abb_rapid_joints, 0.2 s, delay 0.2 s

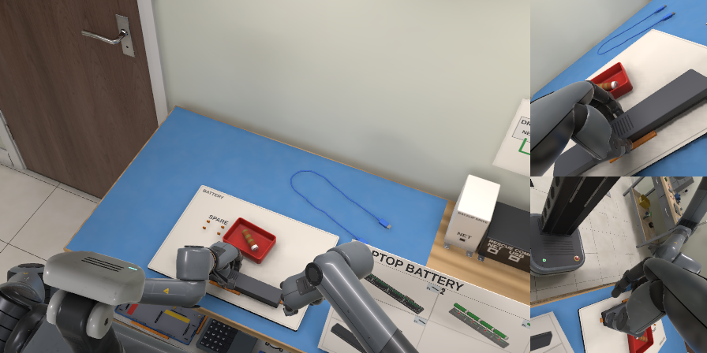R joints 32 82 -33 132 107 -70 -81, 427 -187 186, 31 2 -95, -57 80 -17, 13, tips 17 26 123, 25 67 125, 6 44 75, -13 40 66. L joints 28 35 -62 110 7 -73 74, 508 31 33, -2 -6 -100, -100 4 2, 33, tips 17 -22 123, 26 -71 124, 6 -72 124, -14 -42 57. Torso joints 692. Base. Camera -197 -337 1409, 59 23 -78, 38 -92 2
T_ROB_R: MoveAbsJ [31.7,81.5,-33.2,131.7,107.3,-70.3,-80.7], vmax, fine, tool0;
T_ROB_R: g_MoveTo 13.0;
T_ROB_R: Set_thumb [16.8,25.8,123.5];
T_ROB_R: Set_index [25.3,67.1,125.3];
T_ROB_R: Set_middle [5.6,43.7,74.8];
T_ROB_R: Set_ring [-13.1,40.0,66.3];
T_ROB_L: MoveAbsJ [27.5,35.4,-62.5,109.9,7.0,-72.9,73.6], vmax, fine, tool0;
T_ROB_L: g_MoveTo 33.3;
T_ROB_L: Set_thumb [16.6,-21.8,123.3];
T_ROB_L: Set_index [25.8,-71.5,124.4];
T_ROB_L: Set_middle [5.6,-71.7,124.4];
T_ROB_L: Set_ring [-13.5,-42.5,56.6];
Set_torso [692.4];
Set_base [0.0,0.0,0.0];

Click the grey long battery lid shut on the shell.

T_ROB_R: MoveAbsJ [31.8,81.6,-33.1,131.7,107.4,-70.4,-80.6], vmax, fine, tool0;
T_ROB_R: g_MoveTo 13.1;
T_ROB_R: Set_thumb [16.8,25.7,123.5];
T_ROB_R: Set_index [24.8,67.2,125.2];
T_ROB_R: Set_middle [5.6,43.9,74.5];
T_ROB_R: Set_ring [-13.3,40.3,66.0];
T_ROB_L: MoveAbsJ [27.4,35.4,-62.4,110.4,7.4,-73.6,73.4], vmax, fine, tool0;
T_ROB_L: g_MoveTo 18.3;
T_ROB_L: Set_thumb [22.3,-61.0,107.6];
T_ROB_L: Set_index [23.8,-51.3,118.6];
T_ROB_L: Set_middle [5.6,-51.7,116.7];
T_ROB_L: Set_ring [-13.3,-41.7,57.1];
Set_torso [691.6];
